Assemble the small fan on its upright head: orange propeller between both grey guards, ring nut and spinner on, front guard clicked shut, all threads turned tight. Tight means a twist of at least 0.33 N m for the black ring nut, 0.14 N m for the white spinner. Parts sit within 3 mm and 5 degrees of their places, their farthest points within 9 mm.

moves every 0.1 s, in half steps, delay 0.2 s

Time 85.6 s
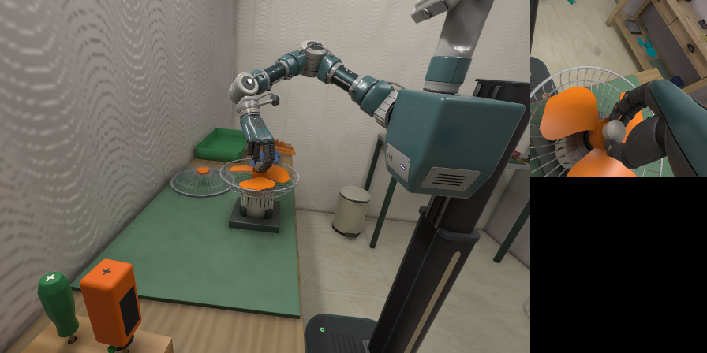C525 R502571415500600500540500408022t515528624i524564625m506566625r490543556l478542551e543495488

hold
Rt501510498m500495499
Rt502512497i499496499m500494498
Rt501506499i500498500m500497499
Rt500500499i501500500m500500499
R502500499500494500500t500499500i500501500m500501500
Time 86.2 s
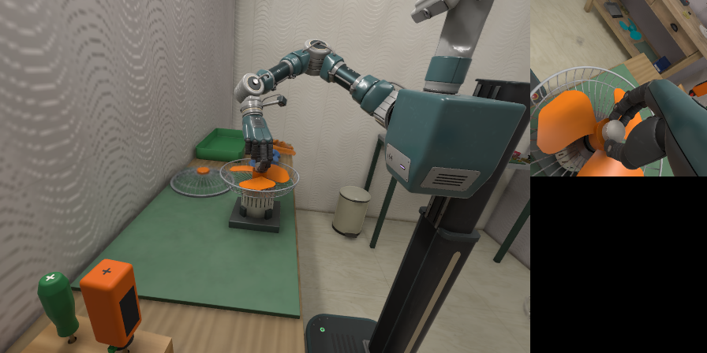C525 R502571414501600500534500406022t515528624i523565625m506565625r490543556l478542551e544495489

R502500499500486500500t500499500i500502500m500502500
R502500499501468502500t500498500i499503500m500503500
R503500498501444502500t500497500i500503500m500503500
R502500496500418500500t500496500i500503500m500504500
R502500496500398500500i500503500r500499502l500499502
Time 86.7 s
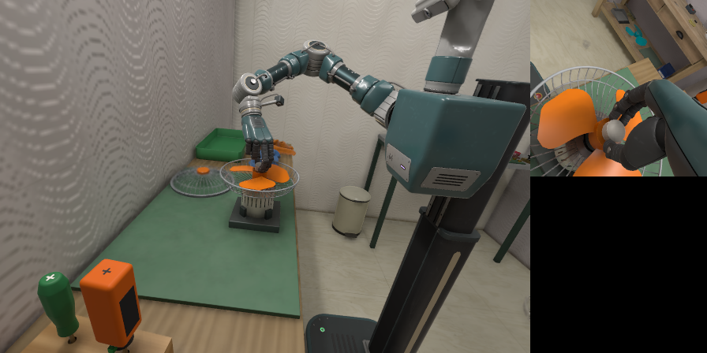C525 R502571415500600500548500412027t515525624i524567625m506568625r490543556l478542551e540497486

R502500496500386500500r500499504l500499503
R503500498503380500500i500502500r500497505l501497504
R503500498503380500500r500499506l501498505e457502420
R503498498503380500500l500500503
R503498498503380500500r500500504l500500503
